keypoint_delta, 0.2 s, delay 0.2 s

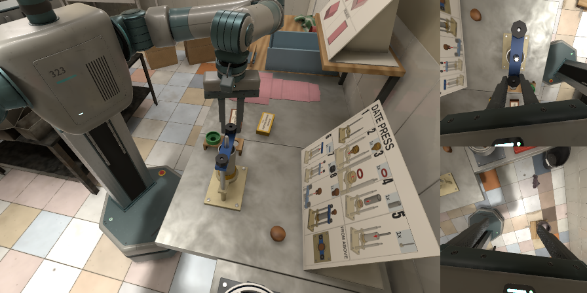R -356 231 37, 0 100 0, -61 0 -80, 128. L 16 429 451, 0 100 0, -100 0 -1, 31. Base. Camera 1473, -2 75 66, 100 3 0

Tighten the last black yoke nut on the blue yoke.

R500500500500500500500500500 L499500501493499484508500515 B500500500
